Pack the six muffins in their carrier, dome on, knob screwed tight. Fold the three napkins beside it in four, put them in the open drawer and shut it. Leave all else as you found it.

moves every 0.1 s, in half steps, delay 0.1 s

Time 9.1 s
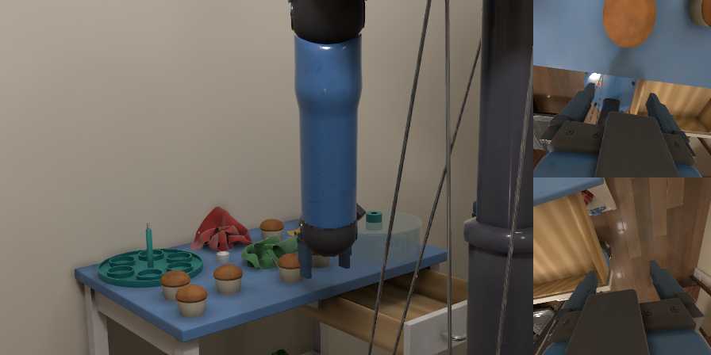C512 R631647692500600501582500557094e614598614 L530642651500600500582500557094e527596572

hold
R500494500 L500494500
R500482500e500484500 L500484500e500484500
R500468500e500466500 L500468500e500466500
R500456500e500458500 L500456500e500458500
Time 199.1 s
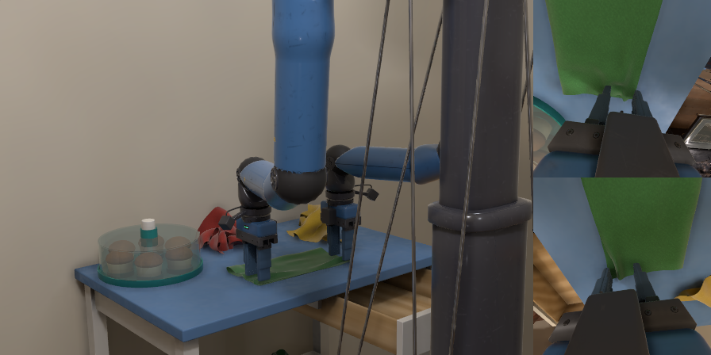C512 R543648703500600500445500584040e601578649 L494648669500600500559500419040e515577593

R508456506500528500500 L498466501500474500500
R511458512500532500500 L495464504500470500500
R514468517500534500500 L495474507500466500500
R516482521500534500500 L497488505500464500500
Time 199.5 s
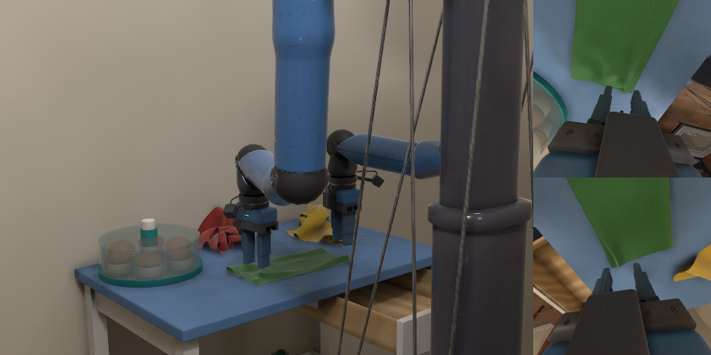C512 R546639705500600500466500594040e602578649 L493641669500600500576500435036e515577593

R518490524500534500500 L497494505500466500500
R520490525500534500500 L495496507500466500500
R520490525500534500500 L495496507500466500500
R521492524500534500500 L495496507500466500500
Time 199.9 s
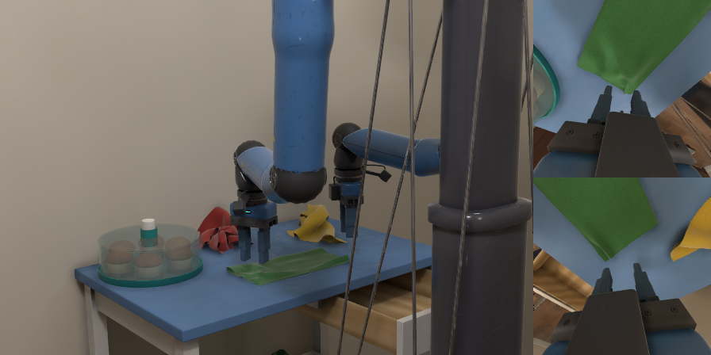C512 R550637711500600500492500600040e602578650 L492640671500600500590500457036e515577594

R521492524500534500500 L495496507500466500500
R520490525502534499500 L495498507500466500500
R521490527502534499500 L494498508500466500500
R521492527500534500500 L494498508500466500500
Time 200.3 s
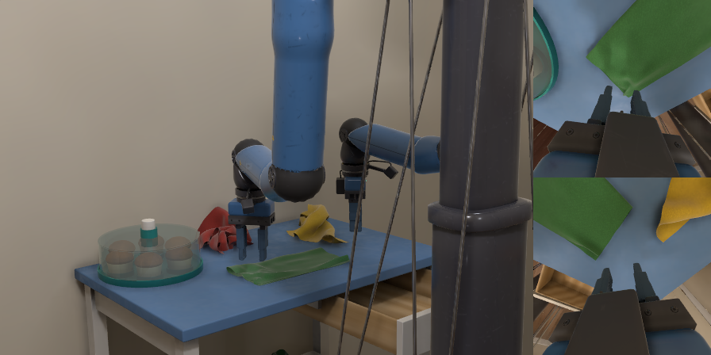C512 R554635716500600500515500599040e601577652 L491640672500600500598500479036e514577595

R520492525500534500500 L495496507500466500500
R521492524500534500500 L494496508500466500500
R521490524500534500500 L494498508500466500500
R521490524502534499500 L495498507500468500500
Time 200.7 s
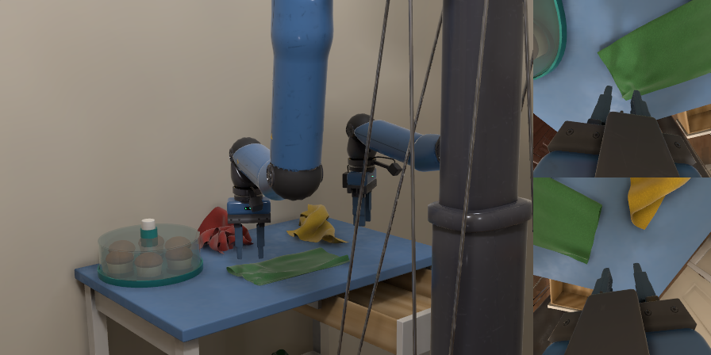C512 R559633722499600500544501590040e601577654 L490639674500600500600500509036e513577598

R521492527502534499500 L495496507500468500500
R521492527500534500500 L494496508500466500500
R520490525500534500500 L494498508500464500500
R520490525500532500500 L494498508500466500500
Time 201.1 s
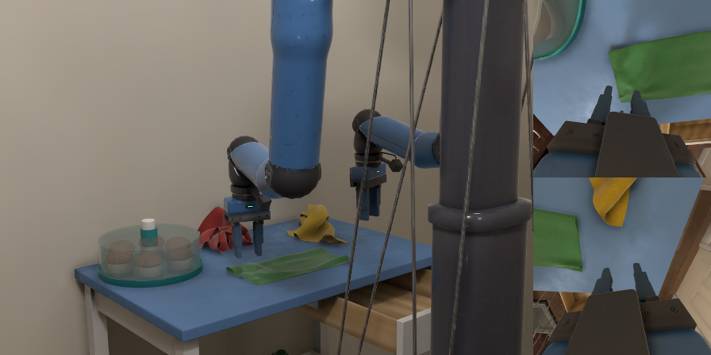C512 R564631728500600500566500575040e600577657 L488639676500600500594500535036e513576600

R520492523499530498500 L495498507500470500500
R517492520499528498500 L497498505500472500500
R513494515502522499500 L497498505500478500500
R509496511502516499500 L497498503501486502500
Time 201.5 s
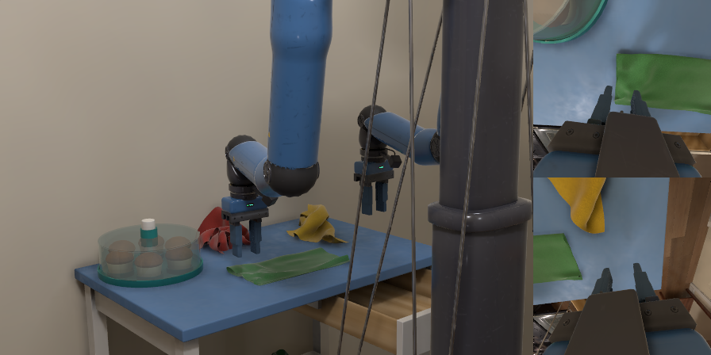C512 R567630732500600500579500561040e600576660 L488639677500600500585500552036e512576601

R505498506500508500500 L498498501501492502500
L500498500500498500500
hold
L500500500
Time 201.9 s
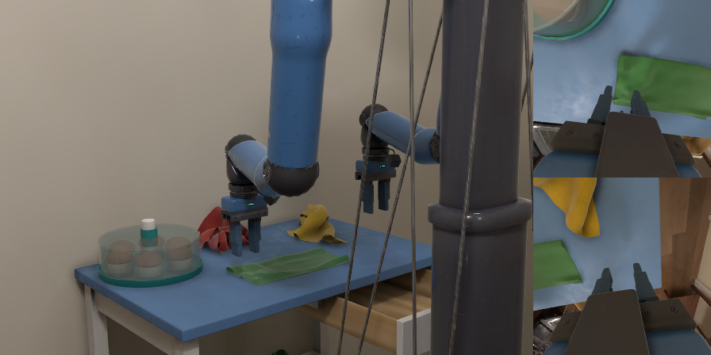C512 R568630733500600500582500557040e600576661 L487638677500600500582500557036e512576602

L500504500
L500528497
L502552493
L502554493
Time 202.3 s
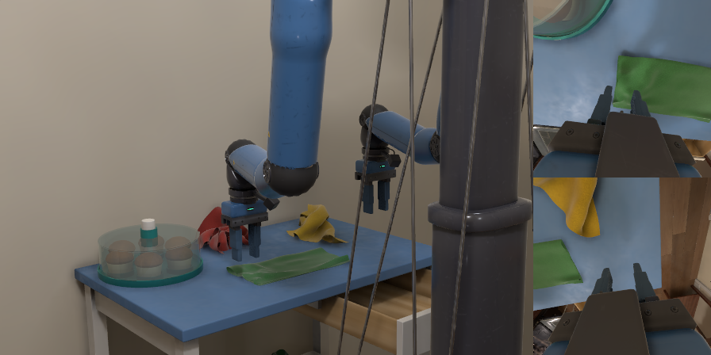C512 R568630733500600500582500557040e600576661 L487645677500600500583501556036e512576602

L502540496
L502520499
L502506499
hold
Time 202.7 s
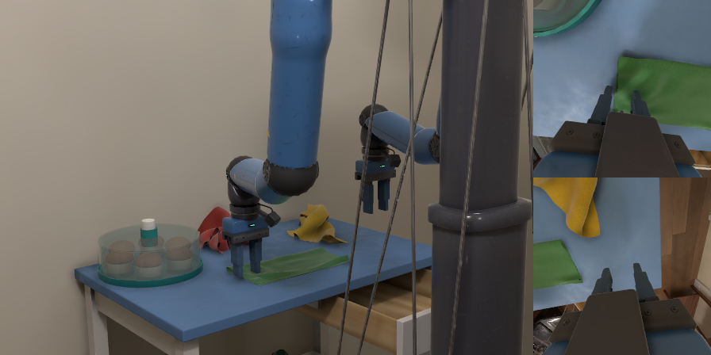C512 R568630733500600500582500557040e600576661 L488650676500600500583500556036e512576602

hold
hold
L500502500
L500506500
L500508500
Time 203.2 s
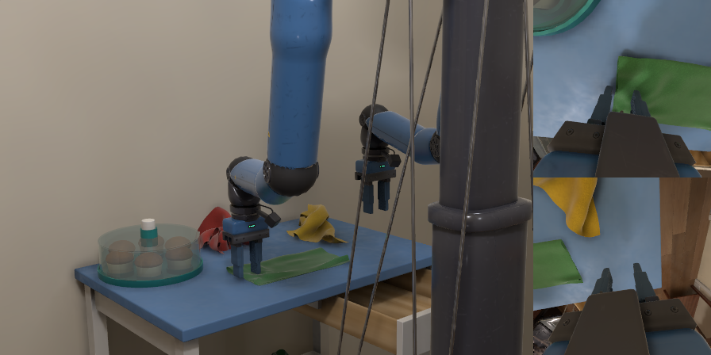C512 R568630733500600500582500557040e600576661 L488651676500600500583500556036e512576602

L500506500
L500504500
L500504500
hold
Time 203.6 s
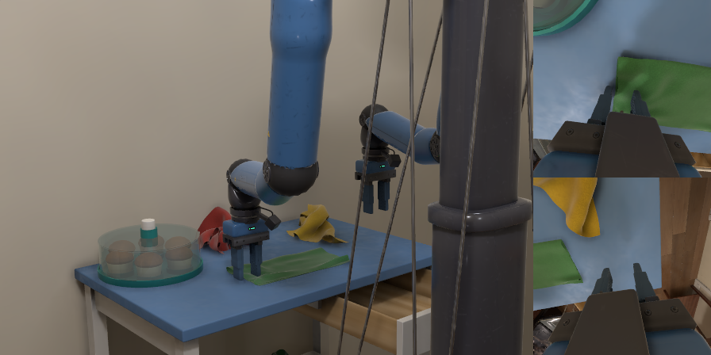C512 R568630733500600500582500557040e600576661 L488652676500600500583500556036e512576602

hold
hold
L500504500500500500497
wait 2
L499504498500500500497
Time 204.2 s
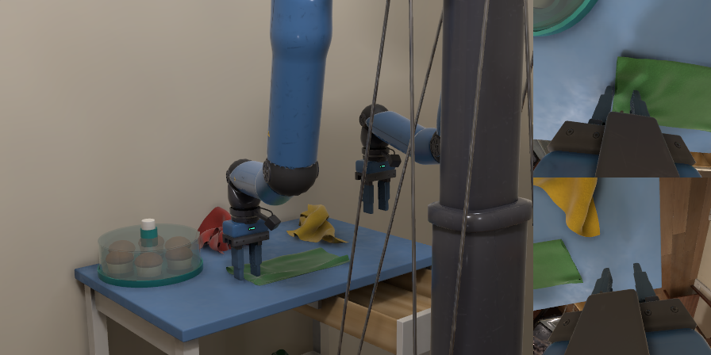C512 R568630733500600500582500557040e600576661 L488652676500600500583500556033e512576602

hold
L499504498498500501497
hold
L500504497500498500497
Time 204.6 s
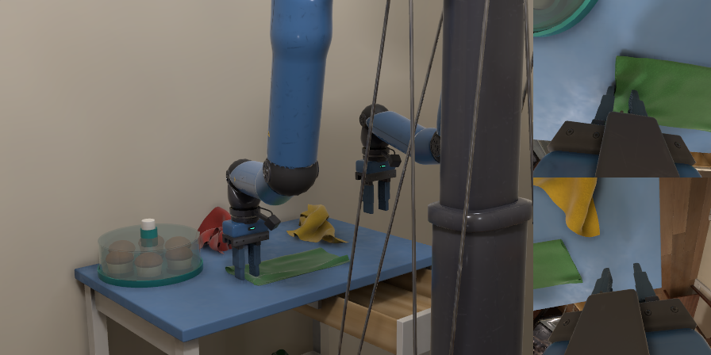C512 R568630733500600500582500557040e600576661 L488652677500600500583500556028e512576602

hold
L500504497498500501497
hold
L500504497498500501497
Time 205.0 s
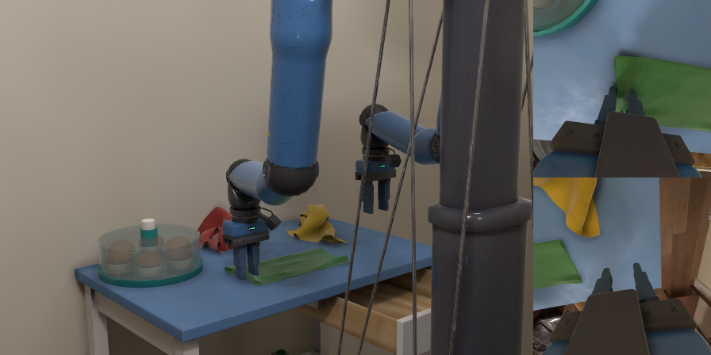C512 R568630733500600500582500557040e600576661 L488652677500600500582500557022e512576602

hold
L499504498500500500497
hold
L500504497500500500497
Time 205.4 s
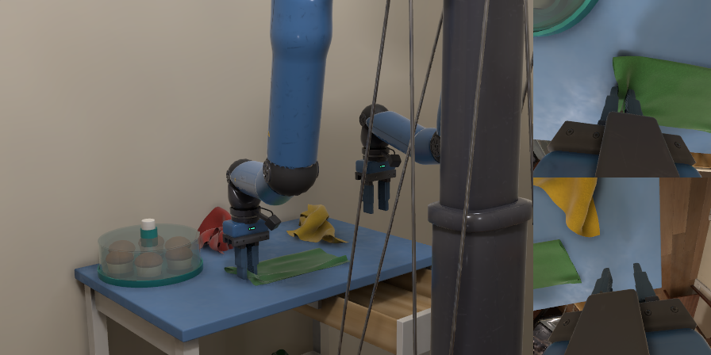C512 R568630733500600500582500557040e600576661 L488652677500600501582500557017e512576602

hold
L500504497498500501497
hold
L500504497499500498497
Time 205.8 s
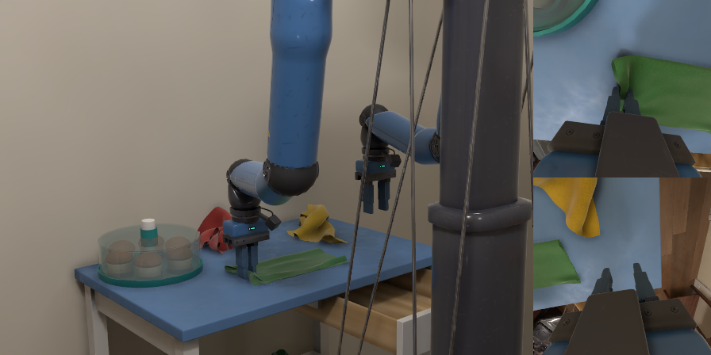C512 R568630733500600500582500557040e600576661 L488652677499600501582500557012e512576602

hold
hold
L499504496498500501500
hold
L500504497
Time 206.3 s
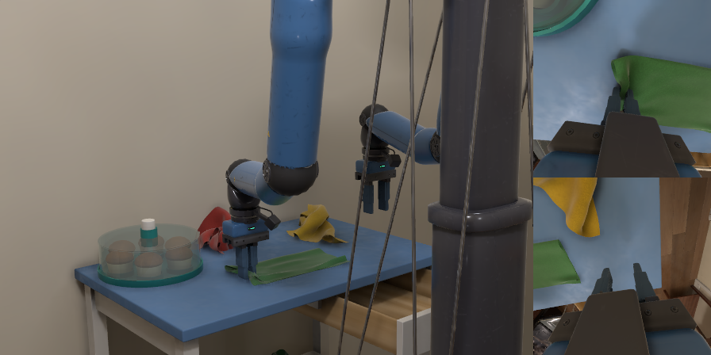C512 R568630733500600500582500557040e600576661 L488652677500600500582500557011e512576602

hold
hold
L506492500500500500494
L510478505500500500494
L515462511500500500494
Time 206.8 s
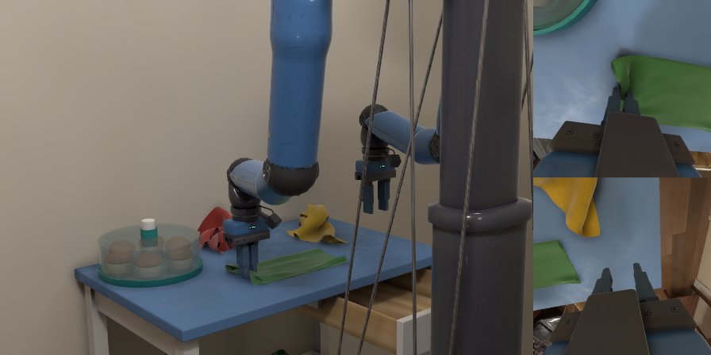C512 R568630733500600500582500557040e600576661 L489650677500600500582500557009e512576602

L520454514500500500495
L524452516
L524454516
L526458517
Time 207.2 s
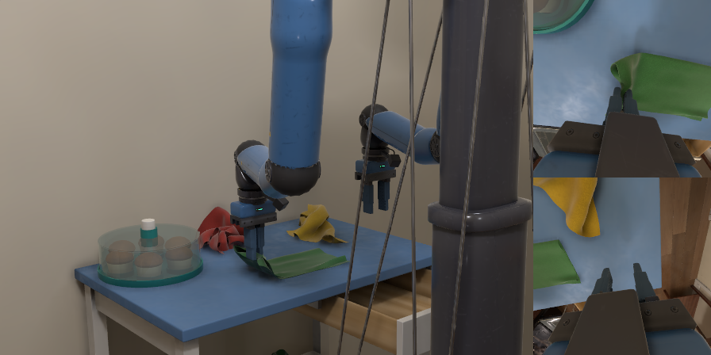C512 R568630733500600500582500557040e600576661 L494639680500600501582500557007e513576603

L530460519
L533462522
L534466524
L538470525
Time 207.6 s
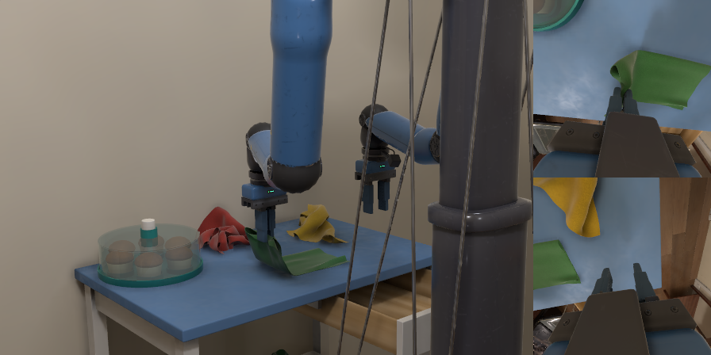C512 R568630733500600500582500557040e600576661 L501631685500600501582500557007e514575606

L541476525
L541484528
L542488530
L545494530
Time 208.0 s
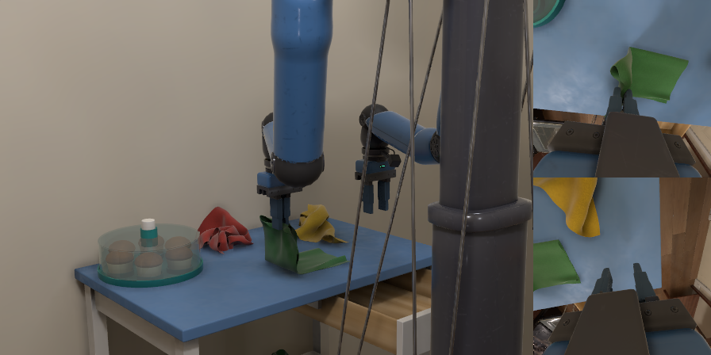C512 R568630733500600500582500557040e600576661 L510627692500600500582500557007e516573612

L545502530
L545510530
L542514530
L541518528
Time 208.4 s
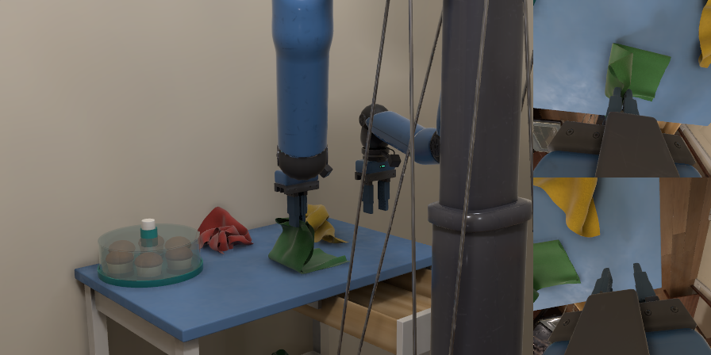C512 R568630733500600500582500557040e600576661 L520629698500600500582500557007e519571618

L538526525
L534532524
L533534522
L531538521
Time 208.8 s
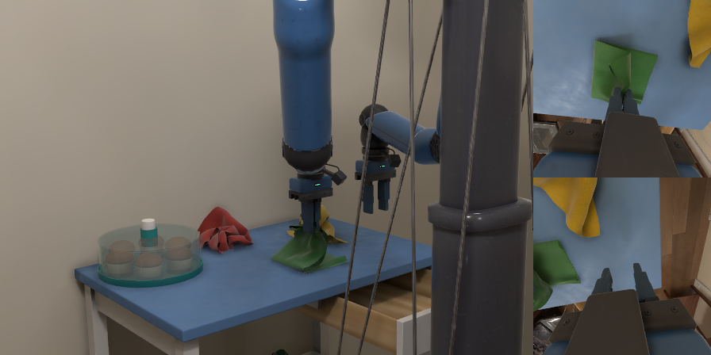C512 R568630733500600500582500557040e600576661 L528636704500600500582500557007e521568625

L527540519
L523540514
L518536511
L514528509
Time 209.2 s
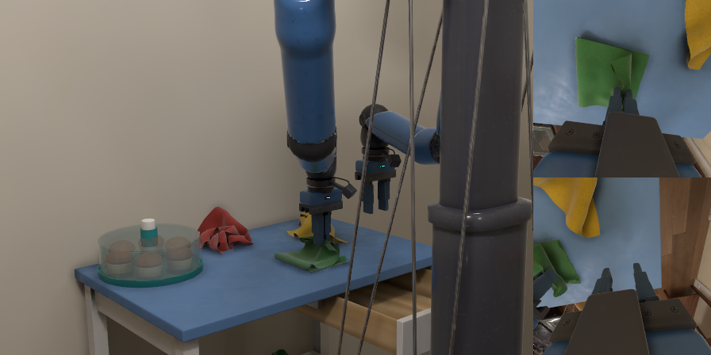C512 R568630733500600500582500557040e600576661 L533645707500600500582500557007e524564631

L510518505
L505508503
hold
hold
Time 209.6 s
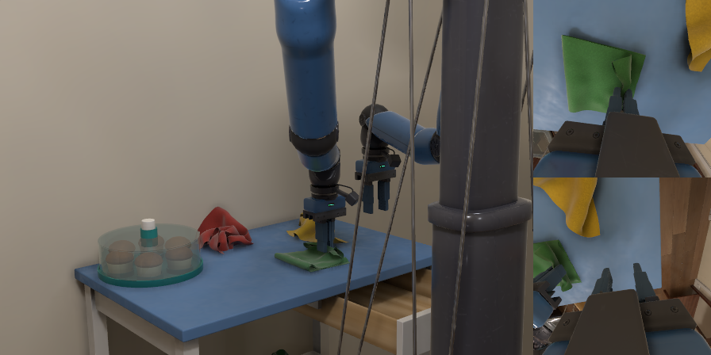C512 R568630733500600500582500557040e600576661 L534647708500600500582500557007e524563633

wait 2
L503502503500500500532
L508502506
L511502506
L511502506
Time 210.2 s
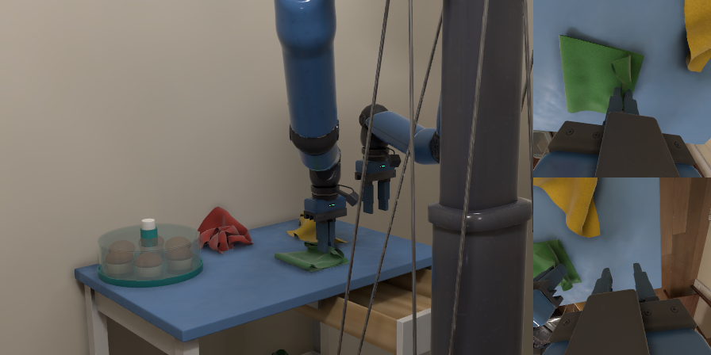C512 R568630733500600500582500557040e600576661 L535648709500600500582500557017e525562635

L510502505
L507500505
hold
hold
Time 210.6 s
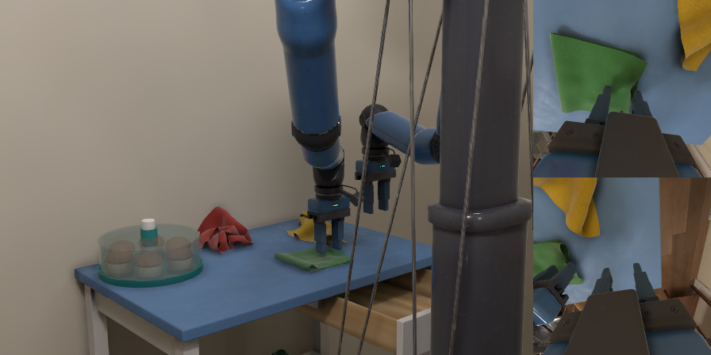C512 R568630733500600500582500557040e600576661 L537648710500600500582500557039e526560636

L500500500
hold
R499502498500500500504 L500496500
R496512495 L499478498
R491524489 L493458495
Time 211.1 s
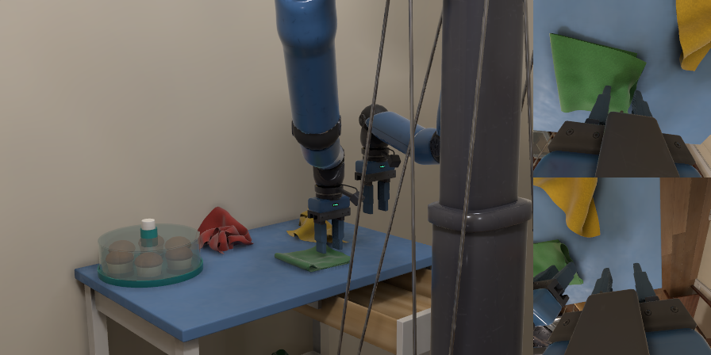C512 R568631733500600500582500557040e600576661 L537646710500600500582500557039e526561635

R479528482 L471448485501500502500
R468526475 L451452474503500503500
R458516467 L433464466504500505500
R454506466 L423474464504500505500
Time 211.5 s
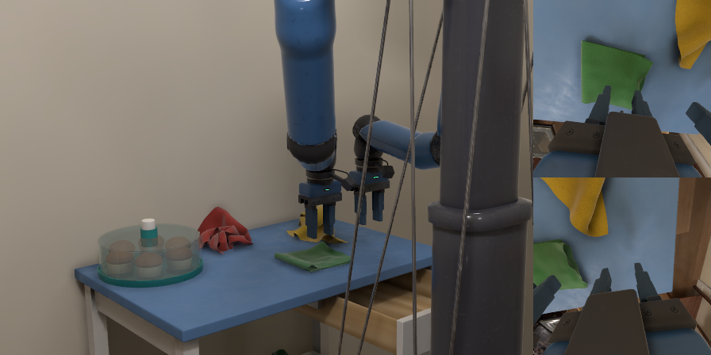C512 R561637728500600500582500557044e599576658 L527636706498600503582500557039e522568625

R454504466 L420480463507500505500
R455504467 L422480462507500505500
R455504467 L422480462505500506500
R454504466 L423480464505500506500
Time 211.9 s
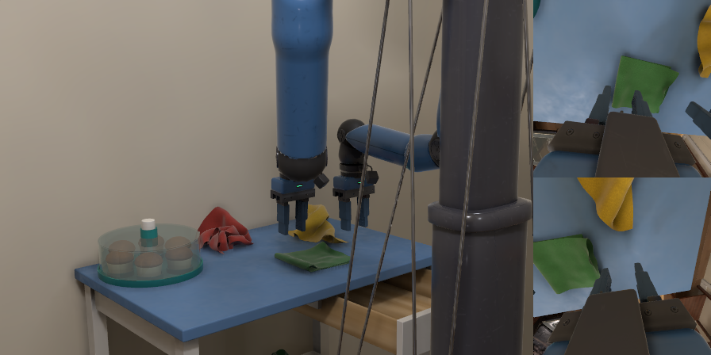C512 R551637720500600500582500557044e598577656 L510631697495600508582500557039e517573613

R453504467 L423480464505500506500
R454504468 L425480462505500503500
R458508470 L430480465505500503500
R465512475 L437482470504500505500
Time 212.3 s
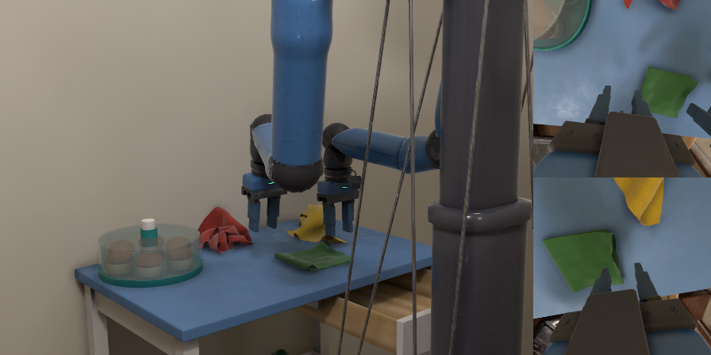C512 R541639713500600500582500557044e596576656 L493627689492599512583499556039e514575604

R476514481 L452486478504500505500
R485514489 L468492485
R493508495 L483496493
hold
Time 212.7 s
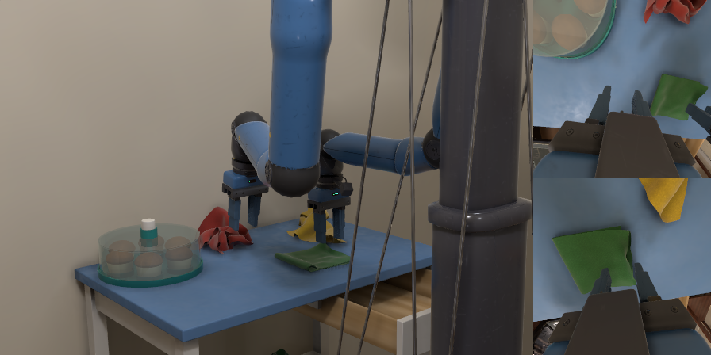C512 R537642710500600500582500557044e594576656 L485625686491599514583500556039e513576601

R500500500
hold
R500502500500500500506
R501520502500502500500
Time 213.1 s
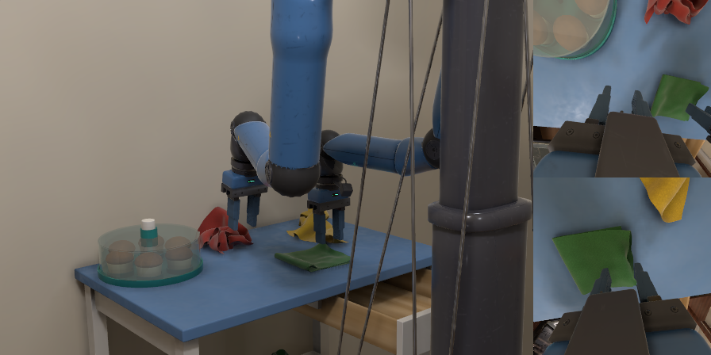C512 R537642710500600499582500557044e594576656 L485625686490599514583500556039e513576601

R504538502500504500500
R504538502500504500500
R503528503501504502500
R503516500
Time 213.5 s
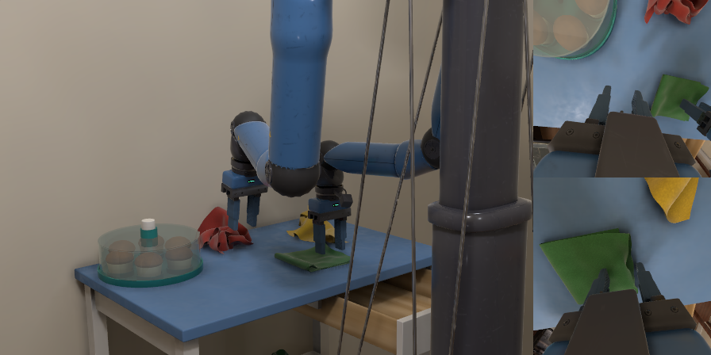C512 R537650711500600500584501554050e594576657 L485625686490599514583500556039e513576601

L499498498
hold
hold
R500502500
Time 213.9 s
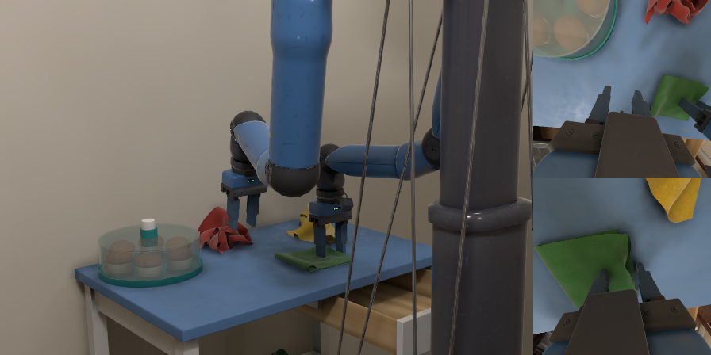C512 R538650711499600500584501554050e594576657 L485624686490599514583500556039e513576601

R500506500
R500508500
R500508500
R500506500
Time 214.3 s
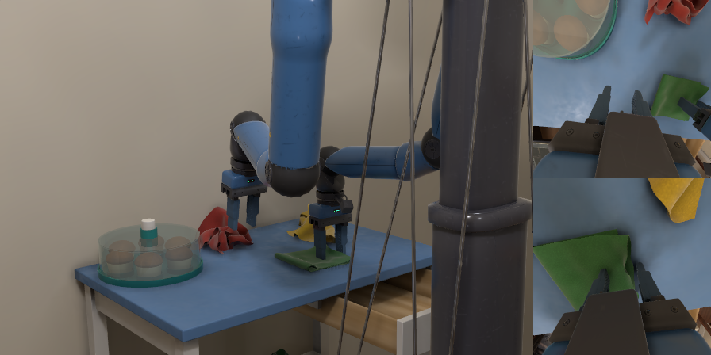C512 R538652711499600500584501554050e594576657 L485625686490599514583500556039e513576601

R500506500
hold
R501506502500500497500
hold
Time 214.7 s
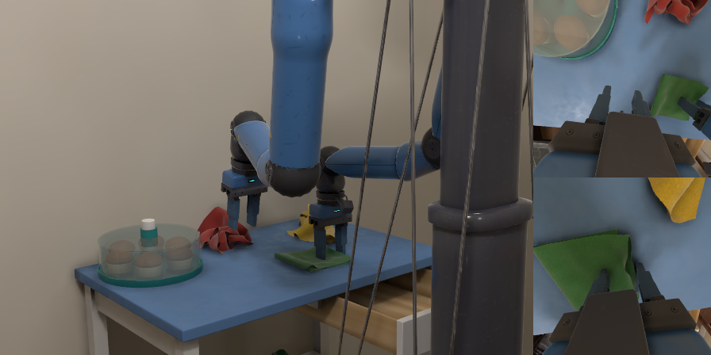C512 R538652711499600500584501554050e594576657 L485624685490599514583500556039e513576601

hold
R500508500502500499497
hold
hold
R501508502499502498497
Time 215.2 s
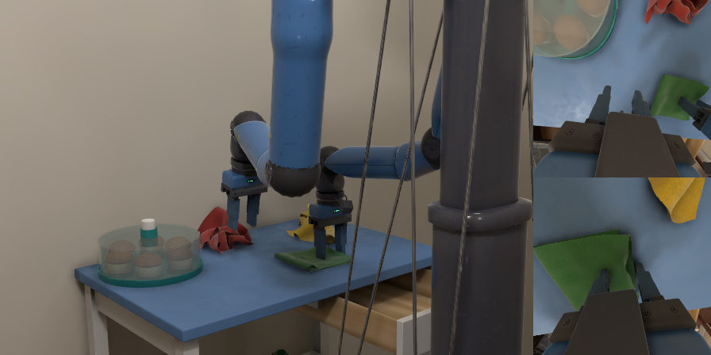C512 R537652711499600500584501554047e594576657 L485624685490599514583500556039e513576601

hold
R504506502502500499497
hold
R503506500500500497497
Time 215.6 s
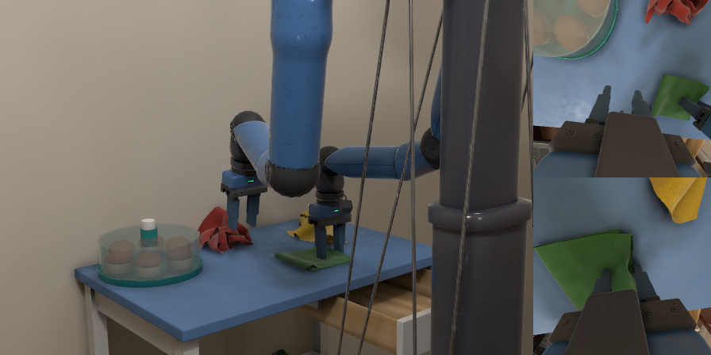C512 R537652711499600500584501554042e594576657 L485625685490599514583500556039e513576601

hold
R503506500500500497497
hold
R503508500502500499497
